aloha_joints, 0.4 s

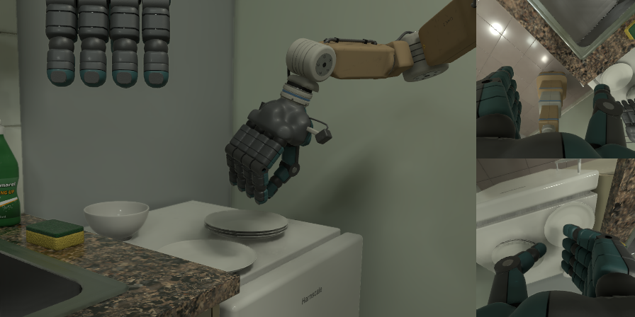R joints -14 74 125 53 -74 1, 392 -483 1015, 33 -12 -93, 81 54 22, 32, tips 0 -33 180, 43 25 184, 14 25 184, -14 25 184, -43 25 184. L joints 87 -8 39 16 -117 123, 630 -74 1227, -1 0 -100, 0 -100 0, 156, tips 0 97 180, 43 -93 183, 14 -93 183, -14 -93 183, -43 -93 183. Torso joints 645. Camera 577 499 1203, -14 -98 -14, -99 14 2
[1.513, -0.135, 0.672, 0.278, -2.044, 2.151, 1.00, 0.000, 0.097, 0.180, 0.043, -0.093, 0.183, 0.014, -0.093, 0.183, -0.014, -0.093, 0.183, -0.043, -0.093, 0.183, -0.241, 1.292, 2.188, 0.929, -1.298, 0.013, 0.20, 0.000, -0.033, 0.180, 0.043, 0.025, 0.184, 0.014, 0.025, 0.184, -0.014, 0.025, 0.184, -0.043, 0.025, 0.184, 0.645]

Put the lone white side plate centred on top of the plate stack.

[1.514, -0.135, 0.672, 0.278, -2.044, 2.151, 1.00, 0.000, 0.097, 0.180, 0.043, -0.093, 0.183, 0.014, -0.093, 0.183, -0.014, -0.093, 0.183, -0.043, -0.093, 0.183, -0.202, 1.201, 2.193, 0.862, -1.386, -0.374, 0.14, 0.000, -0.028, 0.180, 0.043, 0.025, 0.183, 0.014, 0.025, 0.183, -0.014, 0.025, 0.183, -0.043, 0.025, 0.183, 0.645]
